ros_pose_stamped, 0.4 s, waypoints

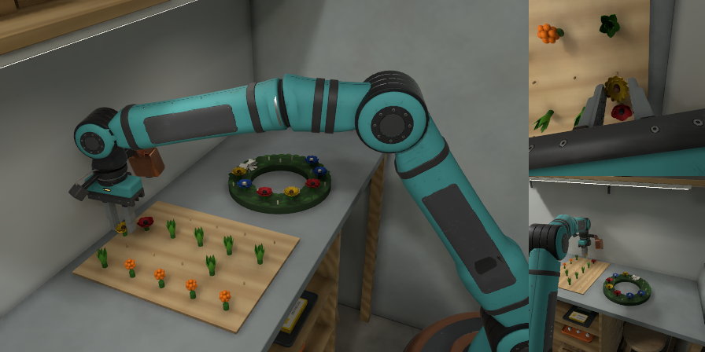R 825 417 68, 0 0 -100, 96 29 0, 31. Camera 36 915 692, 53 -68 -51, -80 -60 -4
pose: {position: {x: 0.8249, y: 0.4166, z: 0.0684}, orientation: {x: 0.596, y: 0.803, z: -0.001, w: 0.001}}
gripper: {position: 0.0315}

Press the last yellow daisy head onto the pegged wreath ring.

pose: {position: {x: 0.8088, y: 0.3344, z: 0.1164}, orientation: {x: 0.613, y: 0.790, z: -0.002, w: 0.001}}
gripper: {position: 0.0309}
